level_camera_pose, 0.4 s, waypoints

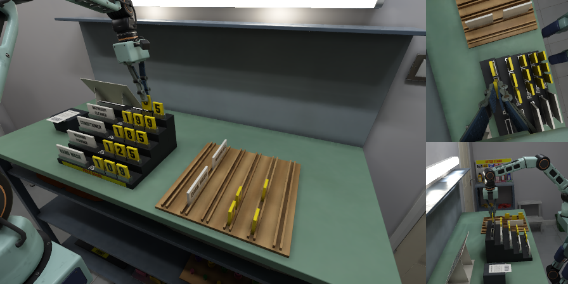R -246 278 757, 15 99 -7, -39 -1 -92, 7. Base. Camera 505, 0 53 85, 100 -1 0
R439570439515599493461499408007 B500500500

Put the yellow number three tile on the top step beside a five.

R438572439515599493461499408000
